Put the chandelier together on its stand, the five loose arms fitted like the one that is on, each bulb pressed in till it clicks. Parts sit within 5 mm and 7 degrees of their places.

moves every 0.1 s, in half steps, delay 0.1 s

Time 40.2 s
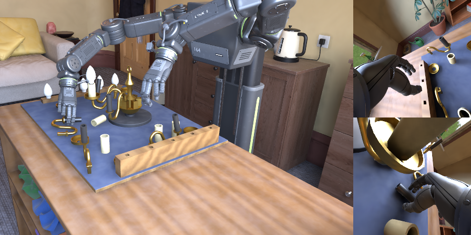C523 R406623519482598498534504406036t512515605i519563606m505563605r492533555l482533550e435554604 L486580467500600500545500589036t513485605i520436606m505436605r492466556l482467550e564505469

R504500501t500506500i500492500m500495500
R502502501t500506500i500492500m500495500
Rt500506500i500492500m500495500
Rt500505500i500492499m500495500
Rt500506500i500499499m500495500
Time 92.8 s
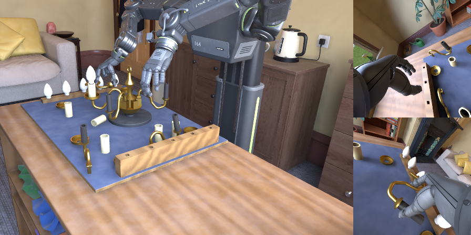C523 R426607589501598478402505517070t513498605i520580607m506581605r492536547l481535543e452533664 L486572467500600500545500589036t513485605i520436606m505436605r492466556l482467550e564497470

R503450502e515486514 L503452500e496448499
R502468501e523524523 Le494464498
Re520530520
hold
hold
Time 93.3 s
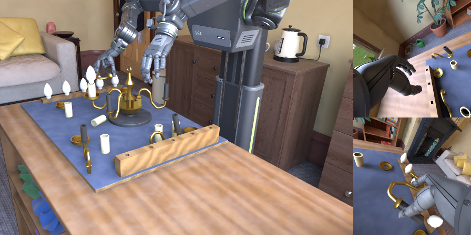C523 R426598589501597478402505518070t513498605i520580607m506581605r492536547l481535543e453527665 L486563467500600500545500589036t513485605i520436606m505436605r492466556l482467550e564488469

hold
hold
R504496501
R503496502
R499498502505494507500
R492500501510488513500
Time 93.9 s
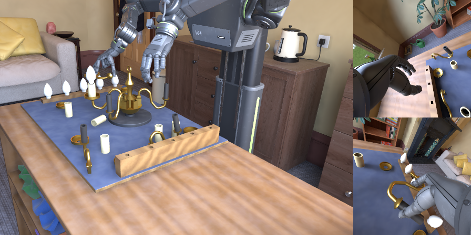C523 R426598589501597478402505517070t513498605i520580607m506581605r492536547l481535543e454528666 L486563467500600500545500589036t513485605i520436606m505436605r492466556l482467550e564488469

R487502500515482520500
R484504500519476525500
R484504498522472530500
R485504496525470533500 L503498500
R489504494527468531500
